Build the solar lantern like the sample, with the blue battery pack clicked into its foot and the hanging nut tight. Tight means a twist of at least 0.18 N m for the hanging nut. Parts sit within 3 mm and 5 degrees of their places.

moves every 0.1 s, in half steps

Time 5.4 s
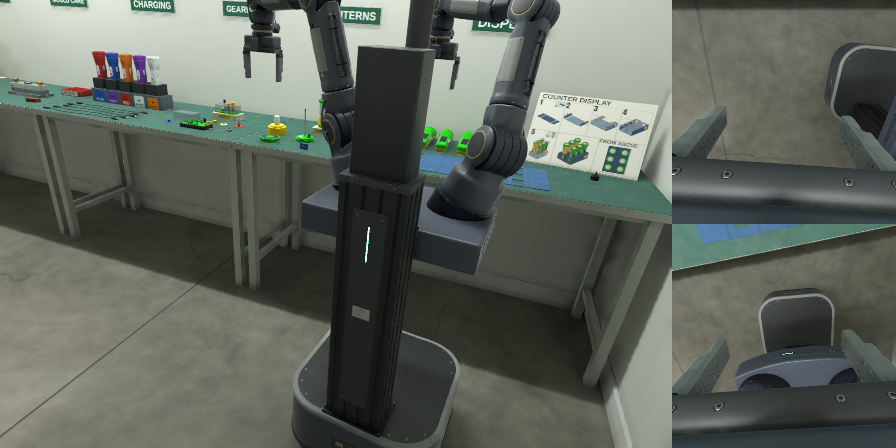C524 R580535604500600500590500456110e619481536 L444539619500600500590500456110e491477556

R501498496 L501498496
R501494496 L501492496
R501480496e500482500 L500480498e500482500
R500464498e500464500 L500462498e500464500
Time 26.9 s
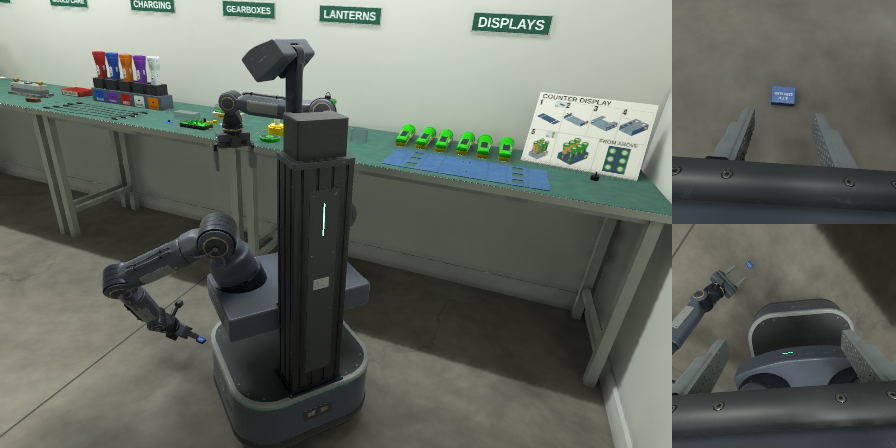C524 R417617619500600500587500549110e495563612 L369792600529577558589500455056e348679526

L515538531
L513530524500500500500
L507518512
L503506505
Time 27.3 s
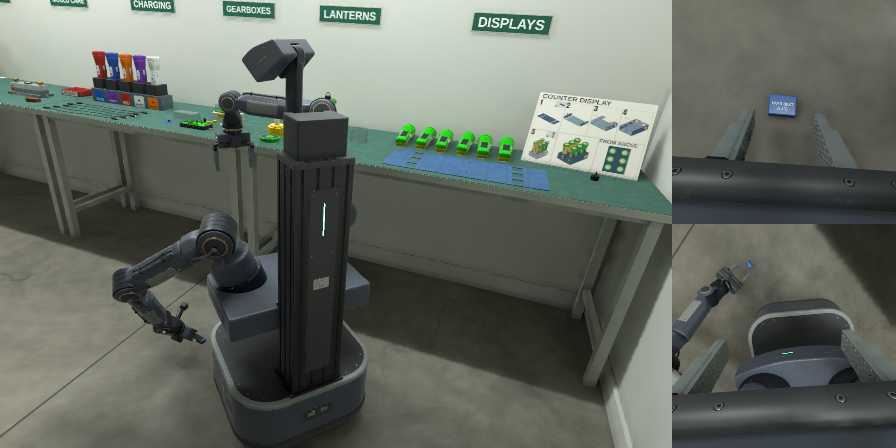C524 R417617619500600500587500549110e495563612 L371798605529576558589500455056e352686531

hold
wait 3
L498498500
L496498499
hold
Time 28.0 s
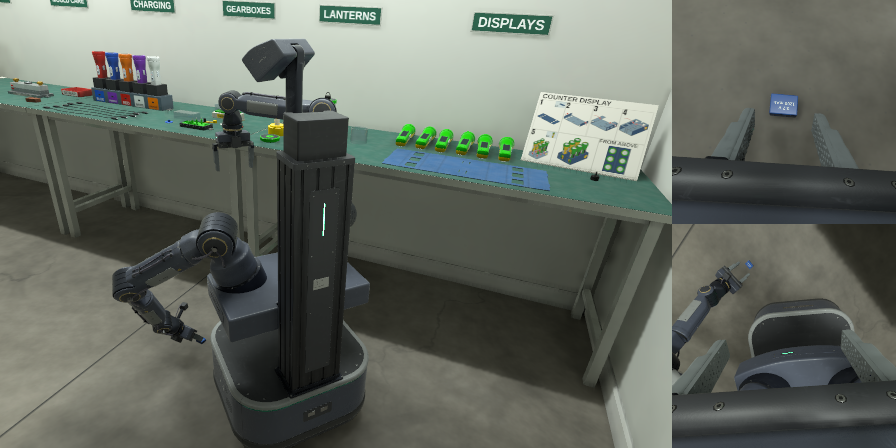C524 R417617619500600500587500549110e495563612 L371798604529576558589500455056e352686531

hold
hold
L506510510
L510522519
L513528524
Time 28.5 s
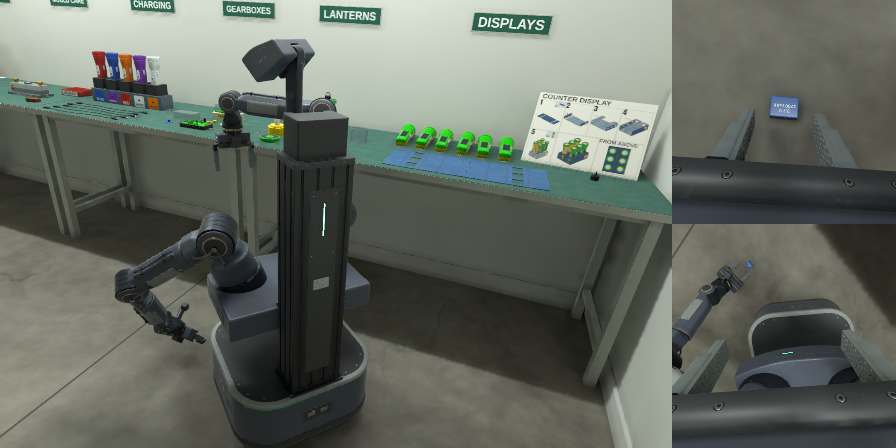C524 R417617619500600500587500549110e495563612 L372800606529576558589500455056e353688533

L511528523
L512526519500502500500
L511522515
L506516510
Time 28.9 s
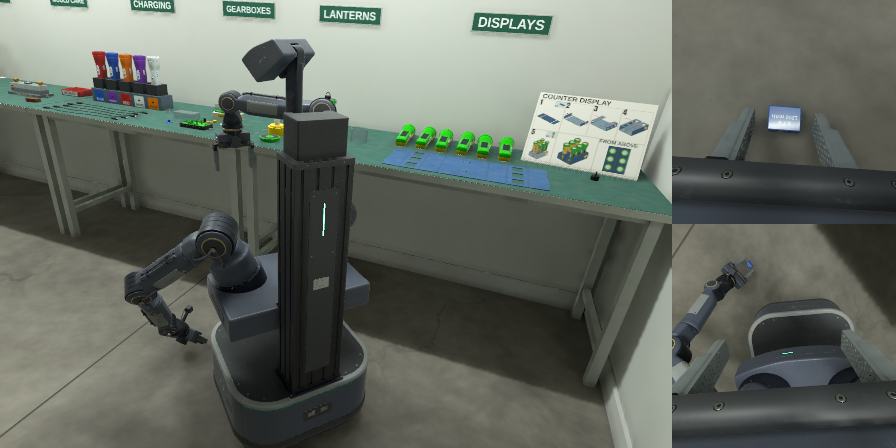C524 R417617619500600500587500549110e495563612 L373805610530576557589500454056e358693538

L503510505
hold
L500500500
hold
hold
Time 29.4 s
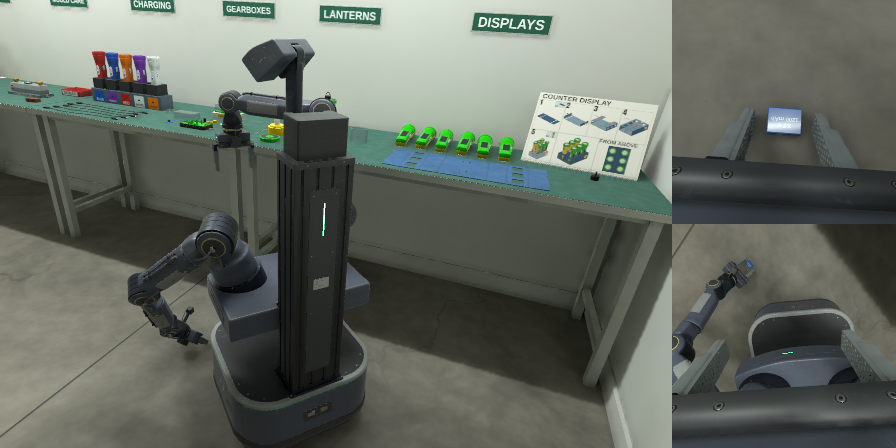C524 R417617619500600500587500549110e495563612 L374807611530576557589500454056e359694539

L500498500500500500482
hold
hold
hold
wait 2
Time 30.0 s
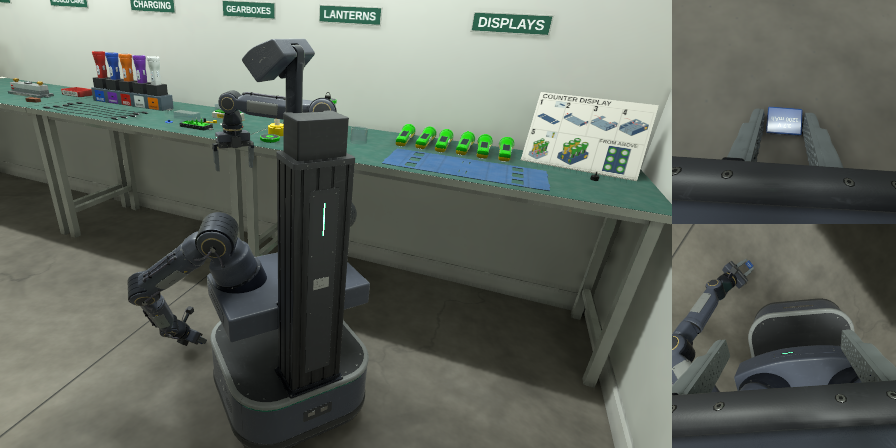C524 R417617619500600500587500549110e495563612 L374807611530576557589500454038e359694539

L500500500500500502491
hold
hold
hold
L500500500500500500494
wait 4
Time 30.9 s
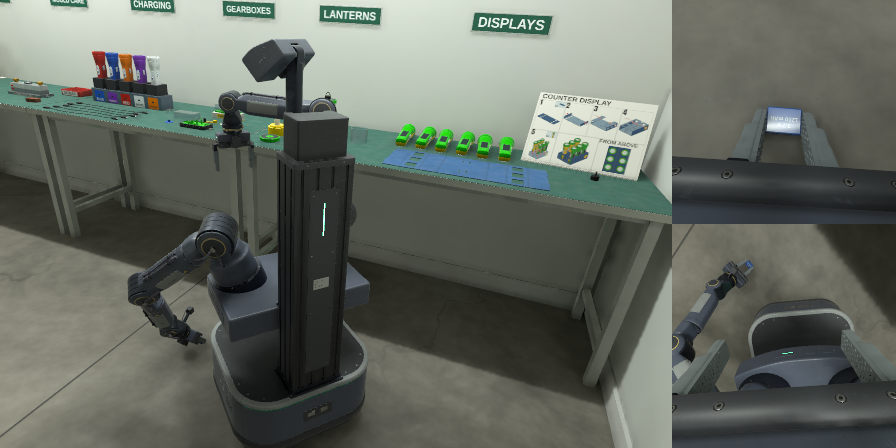C524 R417617619500600500587500549110e495563612 L374807611530577557589500454033e359694539

Le507508489
Le511512482
Le511514480
Le511512482
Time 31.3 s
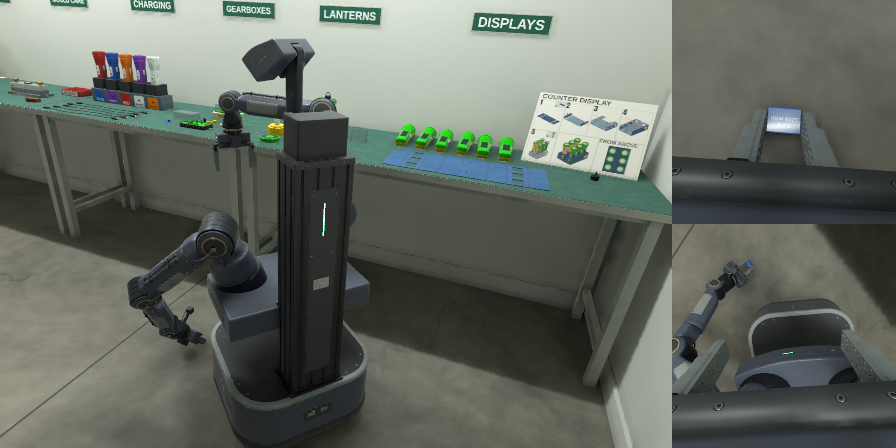C524 R417617619500600500587500549110e495563612 L374807611530577557589500454033e360696536

L500494500e507506481
L496470499
L492442498
L484412492
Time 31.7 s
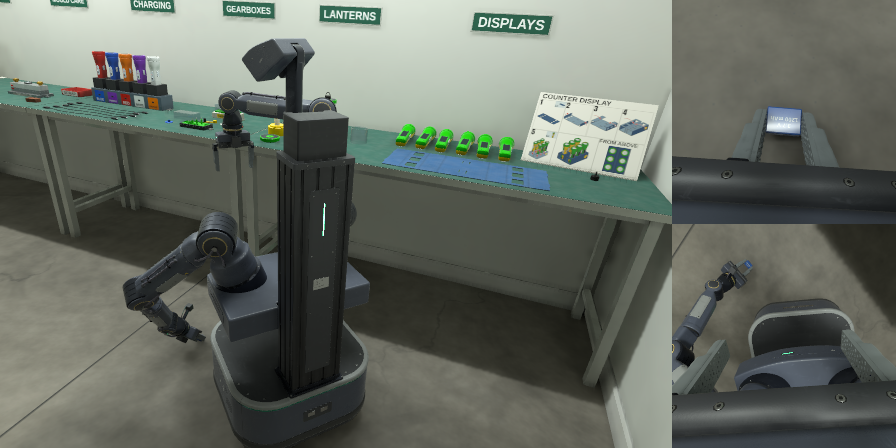C524 R417617619500600500587500549110e495562612 L373802611529577557589500454033e357693532

L479394484498498501500
L470390478495498503500
L465392475493500502500
L460394471491500502500
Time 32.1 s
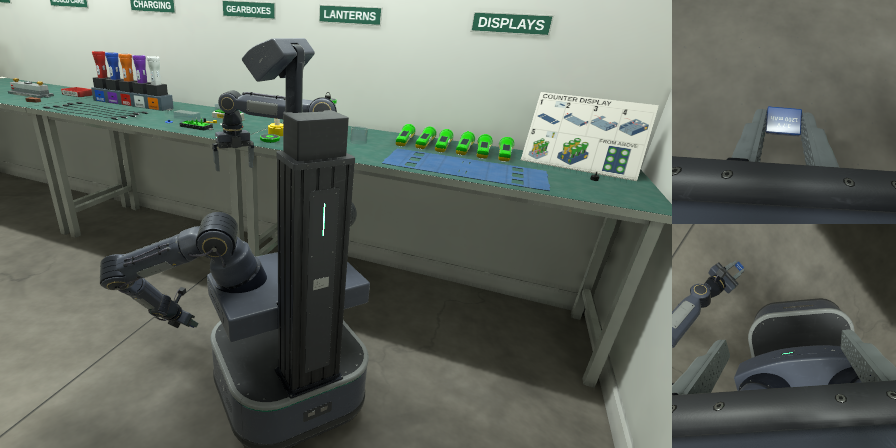C524 R417617619500600500587500549110e495562612 L367780607527579555589501455033e344670529

L460394469491498502500
L460394469491498504500
L461396467491498504500
L467394467491498504500
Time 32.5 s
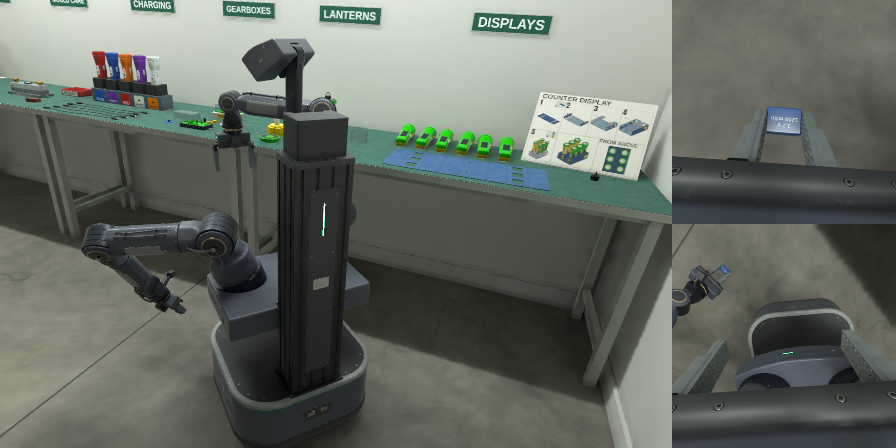C524 R417617619500600500587500549110e495562612 L360762601524583551590500457033e339645529

L472394464490498506500
L478400465486498507500
L484414467482500508500
L487432468472500512500
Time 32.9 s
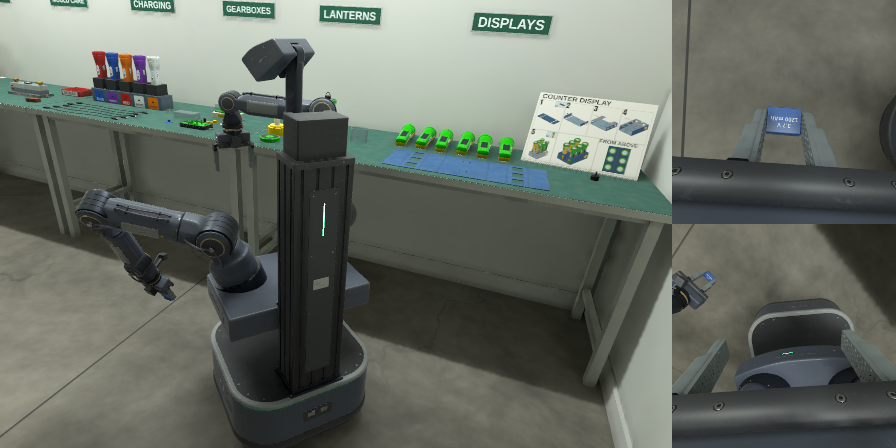C524 R417617619500600500587500549110e495562612 L354739593519589542591500458033e341618531

L491448471466498514500
L492450473463498515500
L490450473461498515500
L493448471461500517500
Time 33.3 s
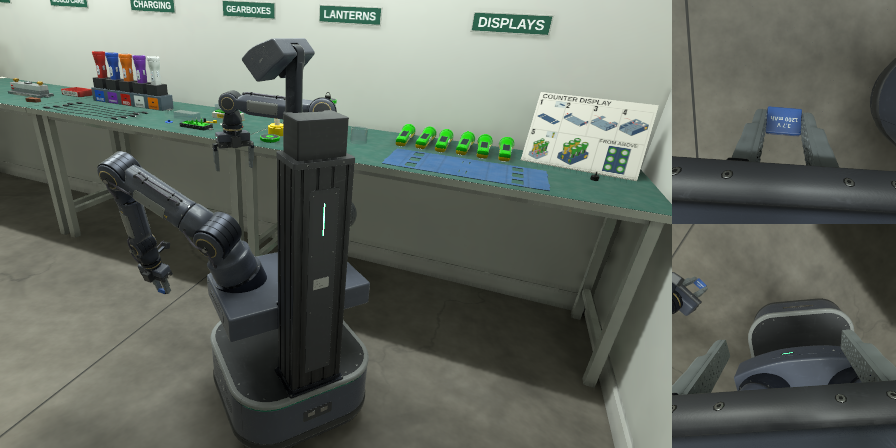C524 R417617619500600500587500549110e495562612 L352730588511597523591499459033e353597552

L493446471461500517500
L493444469461498517500
L494444467461498517500e596456586
L496444468463500517500e596466578
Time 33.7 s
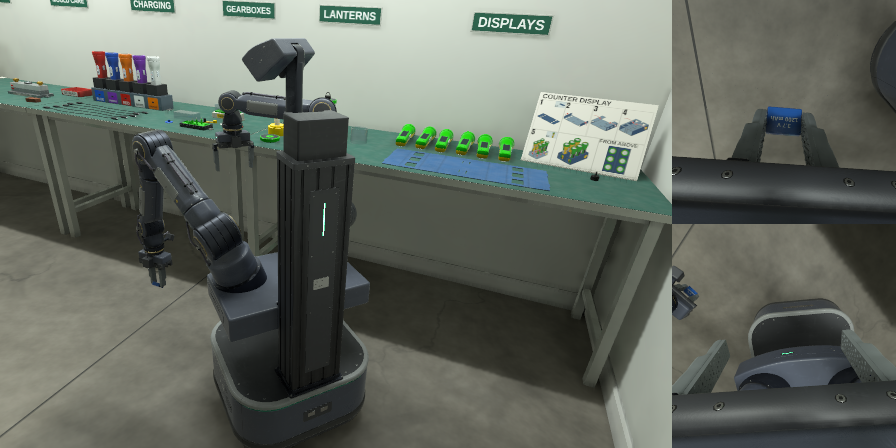C524 R417617619500600500587500549110e495562612 L351718581498600493592499461033e371585570

L498440468461500517500e592474567
L498440468461500517500e583482554
L498436467461498517500e581486547
L498436467461498517500
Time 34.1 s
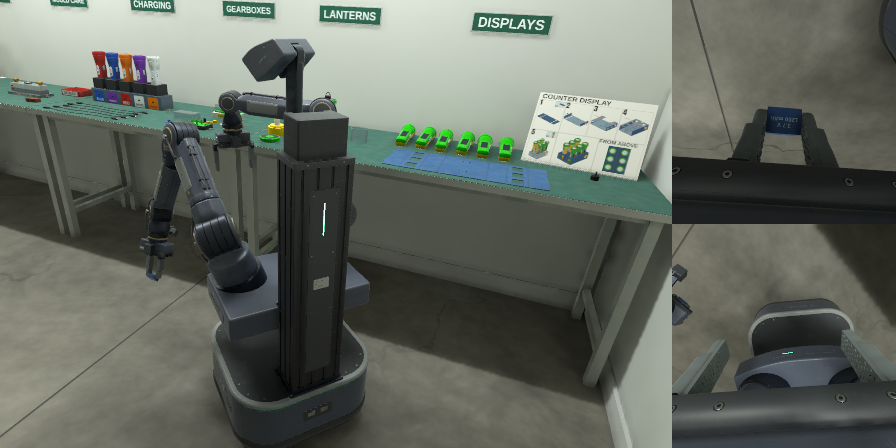C524 R417617619500600500587500549110e495563612 L350705574487594467592499462033e388580581

L500434467461498517500
L502434468463498515500
L503434466463498515500
L504436468463500515500
